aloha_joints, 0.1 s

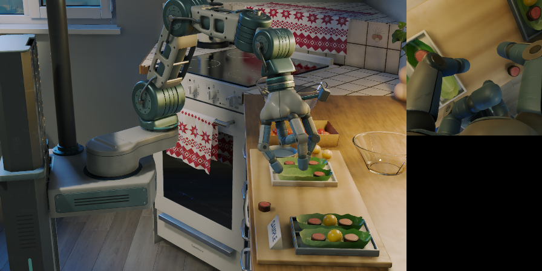R joints -33 89 19 85 10 56 113, 441 -337 87, 10 -33 -94, -99 -4 -9, 38, tips 0 -22 157, 58 0 157, 0 34 161, 23 0 98. Torso joints 529. Base. Camera 14 -1456 566, 19 92 -33, 98 -20 0
[-0.574, 1.549, 0.331, 1.483, 0.182, 0.986, 1.973, 0.23, 0.000, -0.022, 0.157, 0.058, 0.000, 0.157, 0.000, 0.034, 0.161, 0.023, 0.000, 0.098, 0.529, 0.000, 0.000, 0.000]

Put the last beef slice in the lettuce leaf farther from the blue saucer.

[-0.516, 1.619, 0.308, 1.515, 0.121, 0.986, 1.789, 0.22, 0.000, -0.023, 0.157, 0.058, 0.000, 0.157, 0.000, 0.031, 0.158, 0.023, 0.000, 0.098, 0.529, 0.000, 0.000, 0.000]
